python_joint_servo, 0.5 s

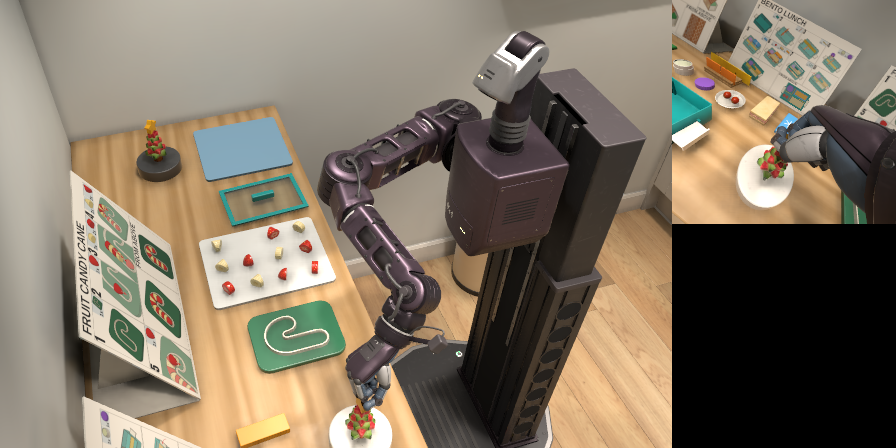R joints 98 -20 -97 86 54 -75 113, 401 306 990, 0 31 -95, 99 13 5, 0, tips 29 55 86, 17 35 53, 4 34 54, -8 32 49, -19 31 46. Torso joints 642. Base. Camera 619 842 1968, -20 -69 -70, -96 28 0
arm.servo_j([1.704, -0.354, -1.689, 1.505, 0.949, -1.307, 1.975])
arm.gripper.move(0.000)
arm.move_thumb(0.029, 0.055, 0.086)
arm.move_index(0.017, 0.035, 0.053)
arm.move_middle(0.004, 0.034, 0.054)
arm.move_ring(-0.008, 0.032, 0.049)
arm.move_little(-0.019, 0.031, 0.046)
torso.move(0.642)
base.move(0.000, 0.000, 0.000)

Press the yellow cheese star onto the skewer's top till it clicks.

arm.servo_j([1.792, -0.353, -1.625, 1.471, 1.086, -1.314, 1.901])
arm.move_thumb(0.027, 0.054, 0.086)
arm.move_ring(-0.008, 0.031, 0.049)
arm.move_little(-0.018, 0.031, 0.046)
